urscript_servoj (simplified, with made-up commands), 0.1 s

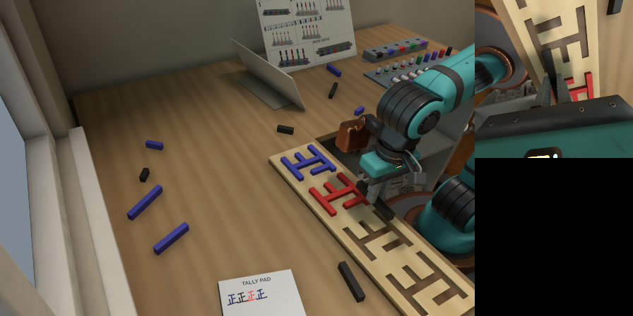R joints -69 -15 122 0 73 94, 219 401 81, 1 -1 -100, 42 91 0, 13. Base. Camera 92 987 644, 51 -56 -66, -74 -67 -1
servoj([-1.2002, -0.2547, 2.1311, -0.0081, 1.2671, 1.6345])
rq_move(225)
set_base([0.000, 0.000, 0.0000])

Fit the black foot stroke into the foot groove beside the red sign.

servoj([-1.3001, -0.2772, 2.1694, 0.0006, 1.2475, 1.6794])
rq_move(255)
set_base([0.000, 0.000, 0.0004])
